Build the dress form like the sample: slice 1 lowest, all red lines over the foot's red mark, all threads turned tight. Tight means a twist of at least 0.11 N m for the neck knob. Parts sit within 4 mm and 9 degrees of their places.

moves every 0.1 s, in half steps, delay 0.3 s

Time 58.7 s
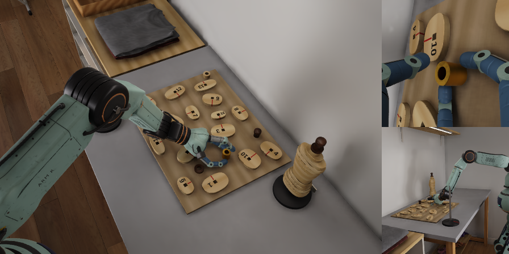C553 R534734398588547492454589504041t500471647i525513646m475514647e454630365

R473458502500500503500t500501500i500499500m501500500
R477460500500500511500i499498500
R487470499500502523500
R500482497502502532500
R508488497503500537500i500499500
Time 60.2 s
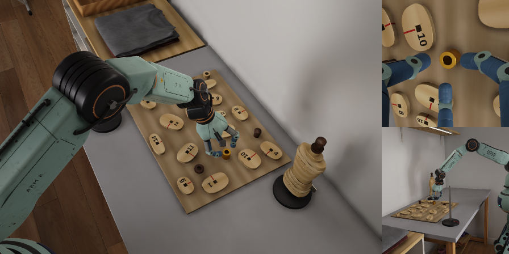C553 R531721397537593496408537510040t500472647i524514647m476514647e460609350

R507496498503500534500
R504498499503500528500
R504496499503500520500
R501498499500500511500
R501500499500500506500
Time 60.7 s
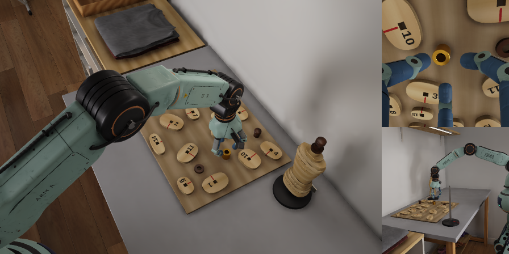C553 R532720397505600500401505510040t500472647i524514647m476514647e469617347

hold
hold
hold
R499508499
R499518499
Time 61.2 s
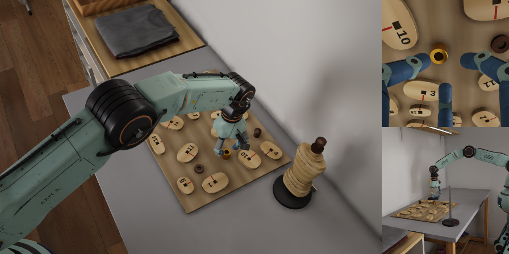C553 R532720396500600500400500510040t500472647i524514647m476514647e471620346

R500532500
R499544501
R499546501
R500540500
R500530500
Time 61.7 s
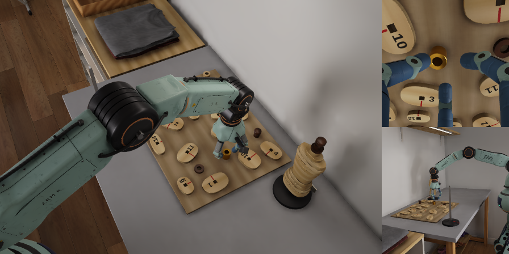C553 R532726396500600500400500510040t500472647i524514647m476514647e472624347

R500520500
R500510500
hold
hold
Rt500505500i496498500m504498500
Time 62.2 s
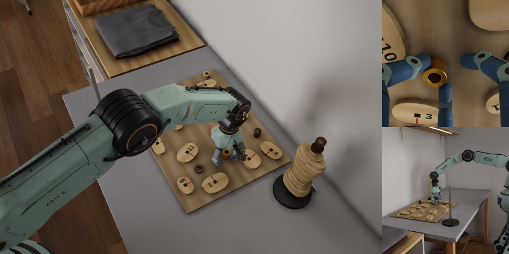C553 R532733396500600500400500510040t500472647i524514647m476514647e473628348

hold
Rt500505500i496498500m504498500
Rt500499500i496498500m504497500
Ri496498500m502499500
Rt500502500i499500500
Rt500507498i496498498m505497498
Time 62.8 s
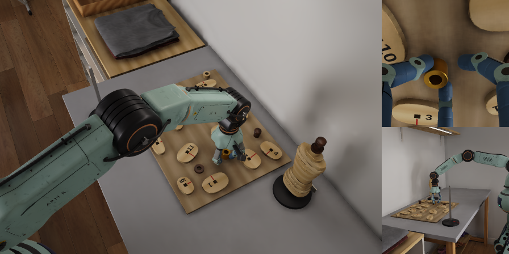C553 R532733396500600500400500510032t500476647i521512647m479512647e473628348

Rt500506498i498498498m504497498
Ri497498499m505496498
Rt500504499
hold
hold
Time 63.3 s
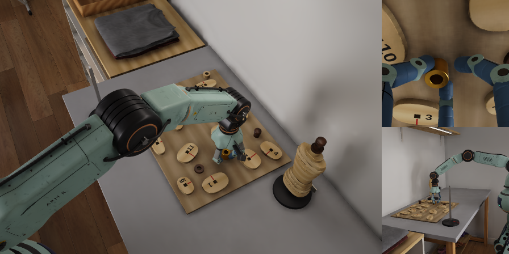C553 R532733396500600500400500510027t500478646i516509645m482512647e473628348

hold
R500488500
R500474500
R500450500
R494428500
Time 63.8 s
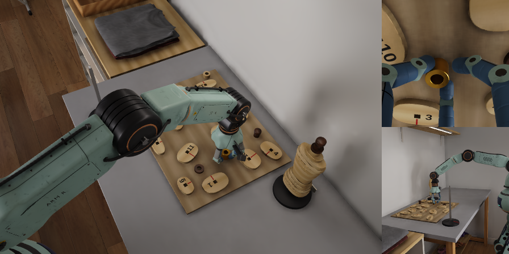C553 R532733396500600500400500510026t500478647i515509645m482512647e472628348

R477412506m504495498
R458408512t500505498i499499499m504494497
R437420519i498499499m505494497
R418432527t500506498m506493497
R410444530i498499499
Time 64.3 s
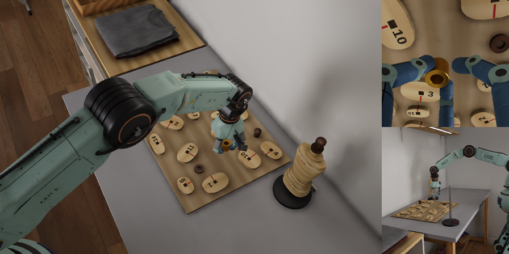C553 R529716397500600501401500510025t500478647i515509645m482512647e467613346

R406444531
R406446531m505493497
R407446530
R409446528
R409446528
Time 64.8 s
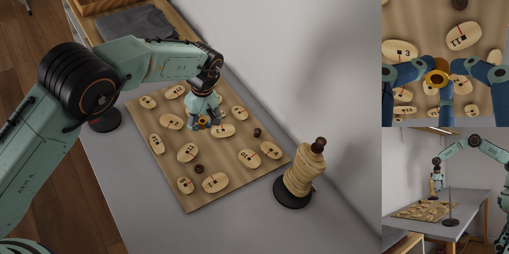C553 R506698405501600500401501510023t500478647i513507644m482512646e452595346

R407448530
R406446531
R407446530
R410446530
R410448530
